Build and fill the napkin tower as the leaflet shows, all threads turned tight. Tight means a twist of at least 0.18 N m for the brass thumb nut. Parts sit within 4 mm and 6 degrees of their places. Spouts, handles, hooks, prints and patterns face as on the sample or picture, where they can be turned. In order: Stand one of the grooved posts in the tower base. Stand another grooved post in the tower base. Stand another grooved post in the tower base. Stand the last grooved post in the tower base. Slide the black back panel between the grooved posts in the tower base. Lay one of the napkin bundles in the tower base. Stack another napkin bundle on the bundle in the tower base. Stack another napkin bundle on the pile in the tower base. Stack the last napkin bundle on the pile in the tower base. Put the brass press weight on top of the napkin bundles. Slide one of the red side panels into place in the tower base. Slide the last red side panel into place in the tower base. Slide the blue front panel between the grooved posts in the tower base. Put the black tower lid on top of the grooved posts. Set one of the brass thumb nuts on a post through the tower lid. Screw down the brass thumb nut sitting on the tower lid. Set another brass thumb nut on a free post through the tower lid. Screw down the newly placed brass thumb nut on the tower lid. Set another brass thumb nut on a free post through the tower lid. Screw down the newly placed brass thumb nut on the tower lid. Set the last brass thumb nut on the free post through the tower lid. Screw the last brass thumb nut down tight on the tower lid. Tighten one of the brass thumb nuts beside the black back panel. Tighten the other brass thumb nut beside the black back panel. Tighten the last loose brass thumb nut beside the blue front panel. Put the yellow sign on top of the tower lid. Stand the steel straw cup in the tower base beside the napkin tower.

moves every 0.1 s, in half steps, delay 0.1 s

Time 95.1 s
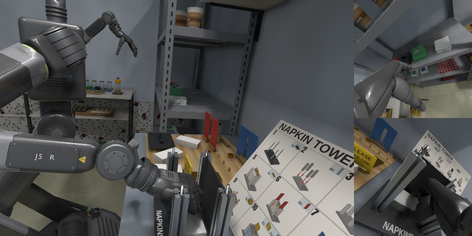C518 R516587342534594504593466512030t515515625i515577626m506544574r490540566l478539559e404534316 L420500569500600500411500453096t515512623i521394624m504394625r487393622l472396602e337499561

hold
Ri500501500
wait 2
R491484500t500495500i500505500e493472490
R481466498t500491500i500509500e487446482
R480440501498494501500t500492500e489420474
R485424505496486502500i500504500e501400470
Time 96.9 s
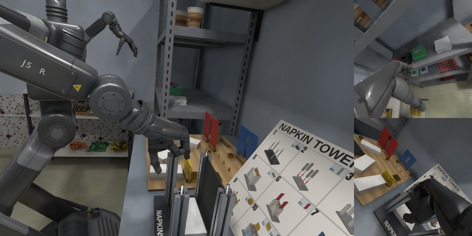C518 R504559355523597507579477557045t515506625i515588626m506544574r490540566l478539559e412484309 L420500569500600500411500453096t515512623i521394624m504394625r487393622l472396602e337499561

R495476572493464508500e535508494
R498484572493464508500e546512493
R499492570492464506500e555514495
R497502566490464507500e563516496
R497510562491464509500
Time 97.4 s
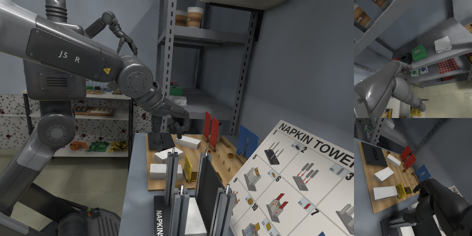C518 R502554372516599506560486578045t515506625i515588626m506544574r490540566l478539559e421486307 L420500570500600500411500454096t515512623i521394624m504394625r487393622l472396602e337499561

R499518556493466508500
R502526553492466506500
R501532547492464506500
R501540542492464506500
R501546533492464506500
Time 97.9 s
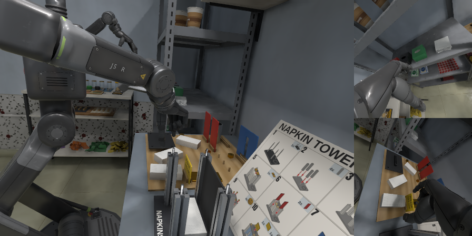C518 R501560386508600501533496594045t515506625i515588626m506544574r490540566l478539559e440491308 L420500569500600500411500454096t515512623i521394624m504394625r487393622l472396602e337499561

R501554529492464506500
R500560522493464508500
R502564517491466509500
R503564510492470506500
R501554506495478503500
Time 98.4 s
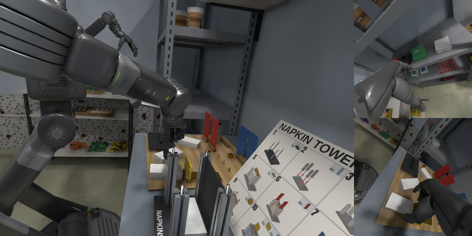C518 R501576393501600495499505600045t515506625i515588626m506544574r490540566l478539559e460500315 L420500569500600500411500453096t515512623i521394624m504394625r487393622l472396602e337499561

R502538504496488502500
R501518502
hold
hold
hold
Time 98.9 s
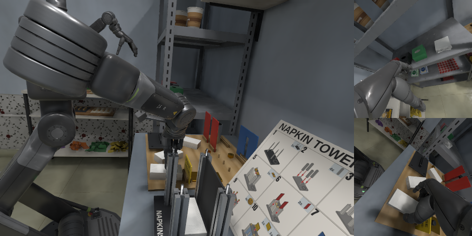C518 R501582393501600493491507599045t515506625i515588626m506544574r490540566l478539559e463501317 L420500569500600500411500454096t515512623i521394624m504394625r487393622l472396602e337499561

R499512498500498500500
R498526496
R499536498
R502538499t500502500i500498500
R502532499t500505500i500496500
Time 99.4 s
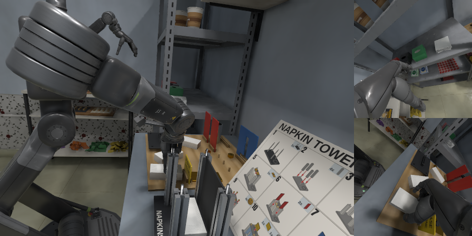C518 R500588393501600493490507599045t515506625i515588626m506544574r490540566l478539559e465503318 L420500569500600500411500454096t515512623i521394624m504394625r487393622l472396602e337499561

R500522500
R503510501t500504500i500496500
Rt500503500i500496500
Rt500503500i500496500
Rt500503500i500495500
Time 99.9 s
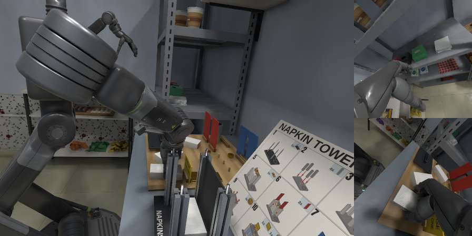C518 R500592392501600493490507599036t515511625i515582626m506544574r490540566l478539559e466504318 L420500569500600500411500454096t515512623i521394624m504394625r487393622l472396602e337499561

Rt500503500i500495500
Rt500499500i500499500
Rt500504500i500496500m500500499r500500499
Rt501509499i501492499m500500497r500500497l501500498
Rt501511499i501491499
R501490502t501512499i501489499m500500497r500500497l501501497
R501472502m500500497r500500497
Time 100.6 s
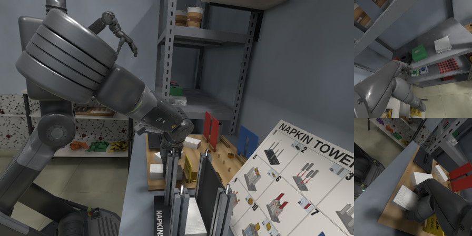C518 R500592392501600493490507599032t515514624i515578626m506544572r490540563l479539558e466504318 L420500569500600500411500454096t515512623i521394624m504394625r487393622l472396602e337499561

R502450499500506500500m500500497l501500498
R502430499500516500500i501489498m500500497r500500497l500500498
R501414497500526500500
R503404496500534500500m500500497r500501497l500500498
R504398494501538502500e449478478
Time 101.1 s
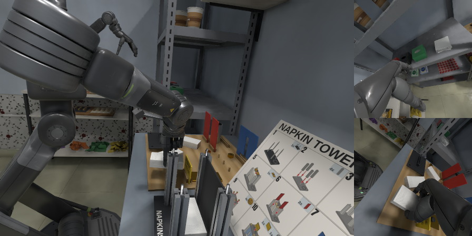C518 R500576392500600493503507600031t515514625i515577625m506544567r490540560l479540554e458498314 L420500569500600500411500454096t515512623i521394624m504394625r487393622l472396602e337499561

R504402489501538502500m500500497r500501498l500501498e447484479
R506408486500538500500
R507416483500538500500
R509422478501538502500m500501498r499501499l500501498
R509430473501538502500
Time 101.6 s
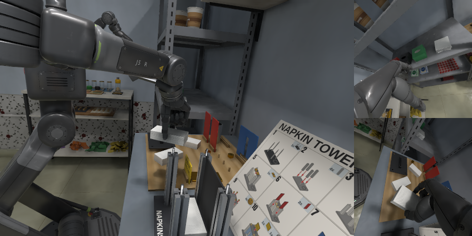C518 R501552388498600494537506593031t515514625i515577625m506544564r490541557l478541552e445494309 L420500569500600500411500453096t515512623i521394624m504394625r487393622l472396602e337499561

R510438471498538501500
R513444467498538501500r500501499
R515454459500538500500
R517466454500538500500e463496494
R518478446500538500500e465496497
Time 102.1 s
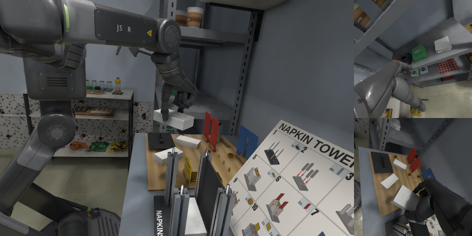C518 R504538379496600495566506575031t515514625i515577625m506545562r490543556l478542551e436491308 L420500569500600500411500454096t515512623i521394624m504394625r487393622l472396602e337499561

R519488439500538500500e463494498
R519500435498538501500
R521510429498538501500
R524518426500538500500
R524518423500538500500
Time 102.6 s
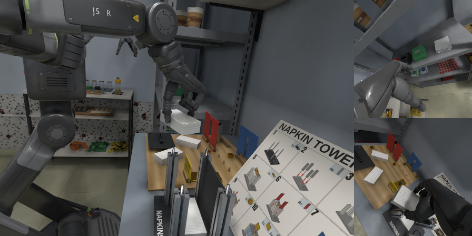C518 R508537363494600497587507548031t515514625i515577625m506545562r490543556l478542551e426489307 L420500569500600500411500453096t515512623i521394624m504394625r487393622l472396602e337499561

R522518422500538500500
R522518422500538500500
R519522435500534500500e485496501
R514526457498526501500e496500500
R510522479497516499500
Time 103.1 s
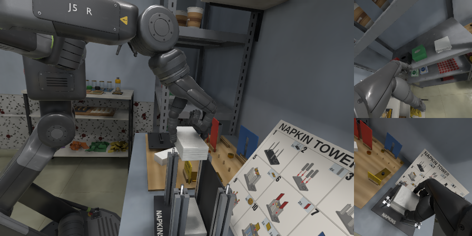C518 R513542344493600500598507518031t515514625i515577625m506545562r490543556l478542551e422487307 L420500569500600500411500454096t515512623i521394624m504394625r487393622l472396602e337499561

R505512493
hold
hold
hold
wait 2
R503518501501502502500
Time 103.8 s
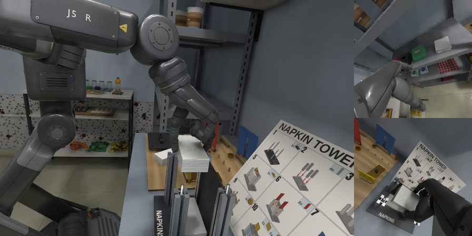C518 R514545342493600499599507514031t515514625i515577625m506545562r490543556l478542551e422487307 L420500569500600500411500454096t515512623i521394624m504394625r487393622l472396602e337499561

R504540500
R504562500
R503576501
R501584502
R501584502e527516500
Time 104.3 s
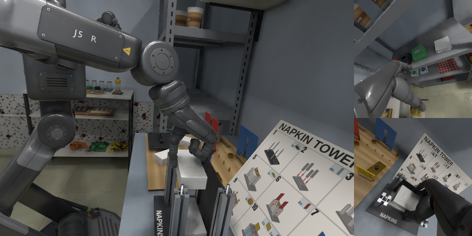C518 R514556342492600499599508513031t515514625i515577625m506545562r490543556l478542551e425487307 L420500569500600500411500454096t515512623i521394624m504394625r487393622l472396602e337499561

R503584501e529520499
R503580501500500500500e531520500
R501568502
R501552502
R501534502
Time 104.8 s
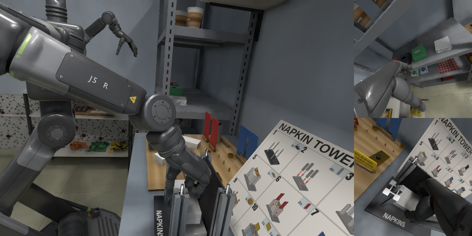C518 R514579342492600499599508513031t515514625i515577625m506545562r490543556l478542551e434492307 L420500569500600500411500454096t515512623i521394624m504394625r487393622l472396602e337499561

R503520501t500508499i500492499
R502508499t500503500i500497500
Rt500499500i500501500
R501496502t500499500
Rt500498500i500502500
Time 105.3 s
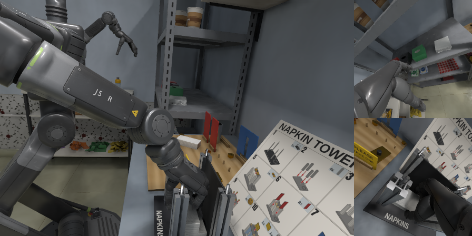C518 R514583342492600499599508513033t515513625i515578625m506545562r490543556l478542551e435492307 L420500569500600500411500454096t515512623i521394624m504394625r487393622l472396602e337499561

R501496502t500498500i500502500
Rt500497500i500503500
R500496500501500493500
R500494500501500488500t500499500i500502500m500499505r500500503l500498504
R497494499501500484500m500499506r500499504l500499503
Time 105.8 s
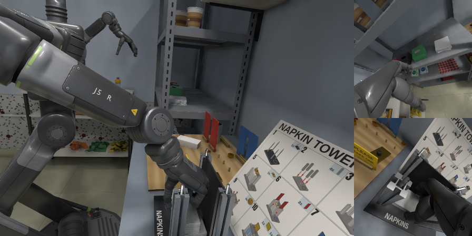C518 R514582342495600500599505513039t515510625i515582625m506545562r490543556l478542551e433492307 L420500569500600500411500453096t515512623i521394624m504394625r487393622l472396602e337499561

R498494501503500483500i500501500m500501507r500498507l501498506
R498494501503500483500m500500506r500499504l501499502
R498494501503500483500m500500505r500501503l500500502
R498494501503500483500m500499504r500500502l500500502
R498496501503500483500r500500502
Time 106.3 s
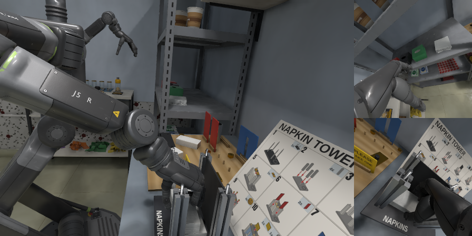C518 R514581342509600501599491513039t515510625i515583625m506544572r490541562l478540556e426496306 L420500569500600500411500454096t515512623i521394624m504394625r487393622l472396602e337499561

R498496501501500484500
R498496501501500484500t500502500i500497500r500499502l501499502
R498494501503500483500t500504500
R500496500504500485500i500497500
R504498503501500488500t500501500i500498500
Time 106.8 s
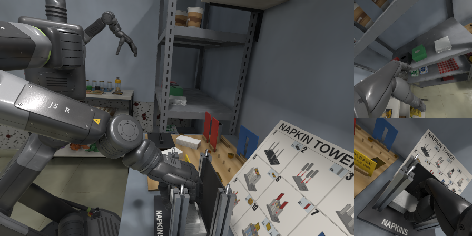C518 R514579342525597504596474512035t515512625i515580625m506544574r490540566l479539559e414507307 L420500569500600500411500454096t515512623i521394624m504394625r487393622l472396602e337499561

R508500503501500493500t500505499i500493499m500500498r500500499l500501499
R510500502502500495500t500500499i500499500m500500501r500500501l500501500
R511500499500500496500t500501500i500502500m500500501r500500501
R509500500499500494500m500500501r500500501l500500501
R509500500499500494500
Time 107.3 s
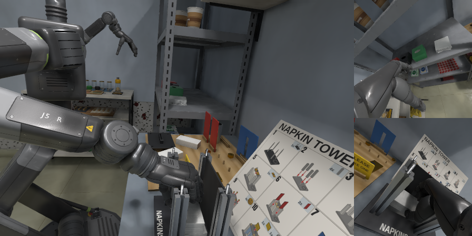C518 R515579342531595505594469512031t515514624i515578625m506543574r490540566l479539559e412511308 L420500569500600500411500453096t515512623i521394624m504394625r487393622l472396602e337499561

hold
R504500503502500499500
hold
hold
hold
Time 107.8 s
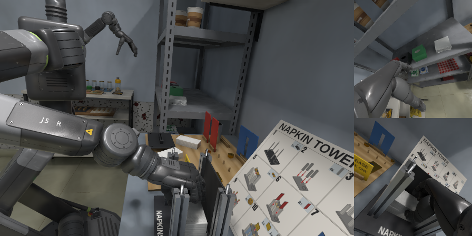C518 R516580342534594505593466512032t515514624i515580625m506544574r490540567l479539560e411514308 L420500569500600500411500454096t515512623i521394624m504394625r487393622l472396602e337499561

R504498500
R507498501
hold
hold
hold
R491484500t500497500i500502500
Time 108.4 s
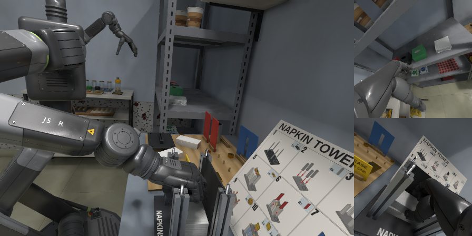C518 R517579342534594505593466512032t515514624i515580625m506544574r490540567l479539560e412513308 L420500569500600500411500453096t515512623i521394624m504394625r487393622l472396602e337499561

R483464497498498501500t500492500i500508500
R483436497498494501500t500492500
R493412499498490501500
R503398505499486503500
R511398517497482504500e529358513
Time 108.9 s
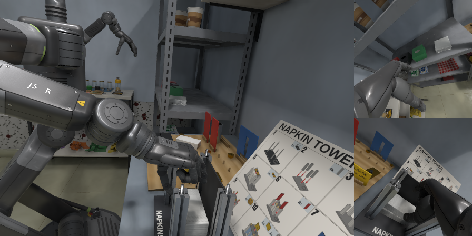C518 R514565342533594506593466517044t515506625i515587625m506544574r490540567l479539560e410500307 L420500569500600500411500454096t515512623i521394624m504394625r487393622l472396602e337499561

R524420548497476504500e550390515
R536452578497474504500e568438511
R542486598498474505500e584482503
R543510601497478504500e588516497
R543518604497478504500e589536496
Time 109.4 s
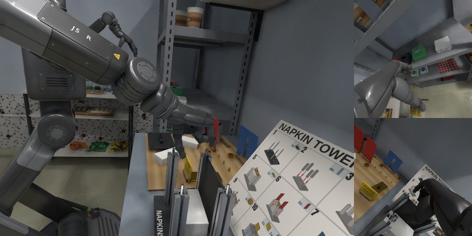C518 R522552361527596510588471538044t515506625i515587625m506544574r490540567l479539560e429478310 L420500570500600500411500453096t515512623i521394624m504394625r487393622l472396602e337499561

R538520604497478504500e589544500
R534520604497478504500e591548508
R530520606497478504500
R526520610497478504500
R521520610496478502500
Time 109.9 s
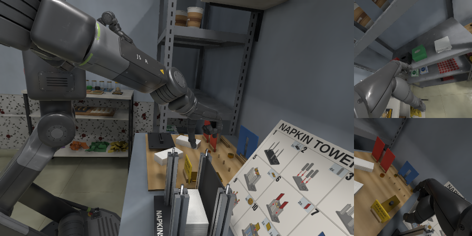C518 R530558388521597512580476555044t515506625i515587625m506544574r490540567l479539560e453491312 L420500569500600500411500454096t515512623i521394624m504394625r487393622l472396602e337499561

R515522611496478502500
R511520608497478504500
R505520609497478504500
R499520610497478504500
R494520610497478504500
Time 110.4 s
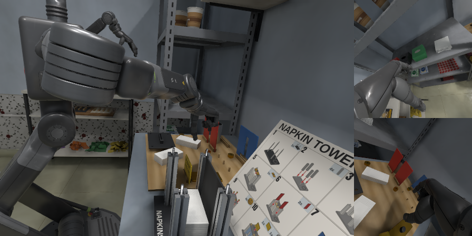C518 R531563417516598513568480571044t515506625i515587625m506544574r490540567l479539560e473509324 L420500569500600500411500454096t515512623i521394624m504394625r487393622l472396602e337499561

R490520610497478504500
R485520610499478503500
R482520607499478503500e553546576
R478520609497478504500e552538582
R478524605497478504500e546534584
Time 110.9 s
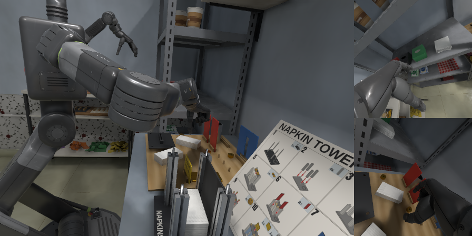C518 R527569446510599513553484583044t515506625i515587625m506544574r490540567l479539560e488523343 L420500570500600500411500453096t515512623i521394624m504394625r487393622l472396602e337499561

R481540583497480504500
R485556561499482503500
R493556530499488503500
R499546507
R501528497500498500500
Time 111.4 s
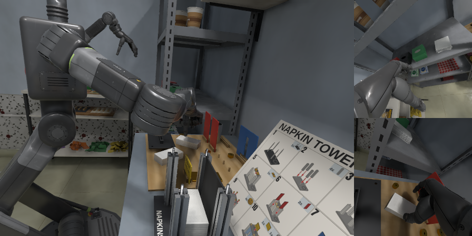C518 R524581459505599512542487590044t515506625i515587625m506544574r490540567l479539560e493530355 L420500570500600500411500454096t515512623i521394624m504394625r487393622l472396602e337499561

hold
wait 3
R501498497
R500498496
hold
hold
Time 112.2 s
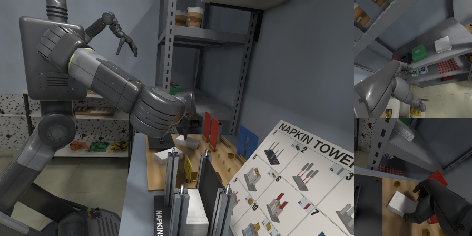C518 R524582459506599512541486590044t515506625i515587625m506544574r490540567l479539560e492530355 L420500570500600500411500453096t515512623i521394624m504394625r487393622l472396602e337499561

R499498498
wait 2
R501514497
R499528498
R499538498
R500538500502500499500t500503500i500496500
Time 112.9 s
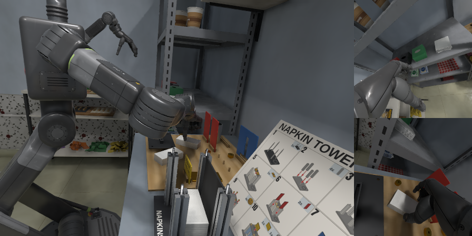C518 R523586459506599512541486590044t515506625i515587625m506544574r490540567l479539560e492532355 L420500570500600500411500454096t515512623i521394624m504394625r487393622l472396602e337499561

R502534499t500505500i500494500
R502522499
R499512498t500504500i500495500
Rt500503500i500495500
Rt500503500i500495500
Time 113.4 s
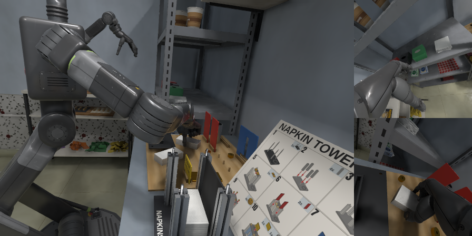C518 R523592459506599513541486590036t515511625i515581625m506544574r490540567l479539560e491535356 L420500570500600500411500453096t515512623i521394624m504394625r487393622l472396602e337499561

Rt500499500i500500501
Rt500503500i500497500r500500499l500500499
R502498499t501508499i501492499m500500497r500500497l500500497
Rt501511499i501489498l501500497
Rt501511499i501489499m500500497r500500497
Rm500500497r500500497l501501498
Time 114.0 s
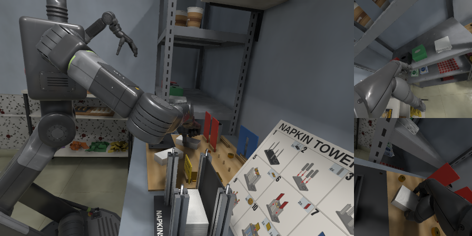C518 R523592459506599513541486590032t515513624i515577625m506544572r490540564l479539557e491535356 L420500570500600500411500454096t515512623i521394624m504394625r487393622l472396602e337499561

R499488498t500511499i501490499m500500497r500500497l501501498
R499472498m500500497r500500497l500500498
R500456487500504500500m500500497r500500497l500500498
R497446468500510500500
R498442441500516500500t501511499m500500497r500501497l500501498
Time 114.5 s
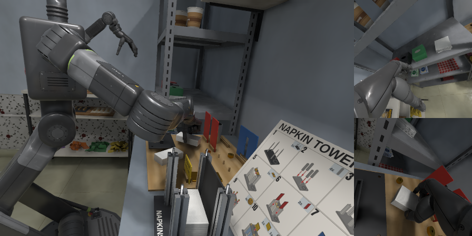C518 R523586457506599513543486589032t515513624i515576625m506544567r490540560l479540554e491533355 L420500570500600500411500453096t515512623i521394624m504394625r487393622l472396602e337499561

R495446418500520500500
R493448401501522502500m500500497l500501498
R491448397501522502500
R491450397500522500500m500501498r499501499l500501499
R492450399498522501500
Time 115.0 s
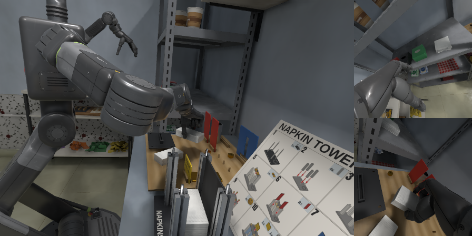C518 R521571432509599512560485579032t515513624i515576625m506544563r490541557l478541551e481519332 L420500570500600500411500454096t515512623i521394624m504394625r487393622l472396602e337499561

R494450398498522501500
R495450400500522500500r500502499
R495450400500522500500
R493450401499522503500
R493450401499522503500e418424460
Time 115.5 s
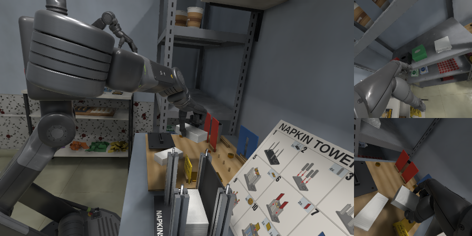C518 R520559409511599510573485566032t515513624i515576625m506545562r490543556l478542551e467503319 L420500570500600500411500454096t515512623i521394624m504394625r487393622l472396602e337499561

R493450401500522500500
R495450400500524500500
R493450401500524500500
R496450402500522500500
R496450402498522501500
